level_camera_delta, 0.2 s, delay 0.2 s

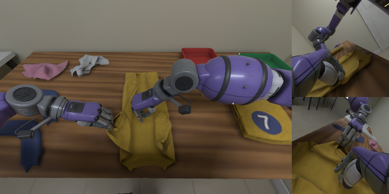R -10 388 209, -1 100 0, -100 -1 1, 0, tips 10 40 119, 26 53 127, 2 53 126, -13 54 122. L -138 378 167, 42 91 1, -91 42 0, 0, tips 17 -50 120, 23 -61 127, 5 -51 123, -13 -49 122. Base. Head 0 52. Camera 435, 0 78 62, 100 0 0

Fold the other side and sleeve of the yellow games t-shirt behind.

R518488489500504503517t502489503i497514502m501511500r500510500 L500500500t504471481i497530485m500509495r500500500 B500500500 E500500
